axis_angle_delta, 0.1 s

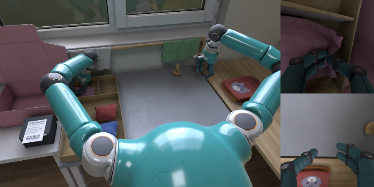R 525 -305 140, 14 -1 -99, 98 16 13, 39, tips 0 -29 145, 12 27 147, -12 27 147. L 653 371 25, -1 50 -87, -1 87 50, 0, tips 0 7 143, 12 -7 145, -12 -6 145. Base. Camera -224 179 721, 74 -15 -65, -20 -98 0

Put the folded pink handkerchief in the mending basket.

right position: 0.0 0.0 0.0; gripper: 3.9; thumb: 0.0 0.0 0.0; index: 0.0 0.0 0.0; middle: 0.0 0.0 0.0
left position: 0.0 0.0 0.2; gripper: 1.0; thumb: 0.0 0.8 0.2; index: 0.0 -0.7 0.1; middle: 0.0 -0.9 0.2
